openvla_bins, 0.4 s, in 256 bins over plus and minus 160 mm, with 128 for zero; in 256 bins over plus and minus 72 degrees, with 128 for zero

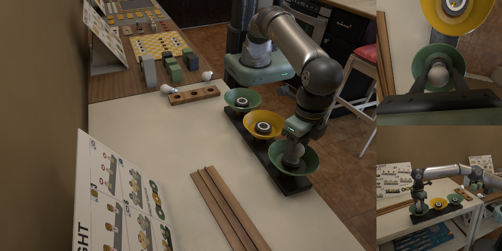R 287 67 660, 3 76 65, 82 -40 42, 54. Base. Camera 1424, -3 -76 -65

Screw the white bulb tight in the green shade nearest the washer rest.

127 128 128 125 65 74 125 128 128 128
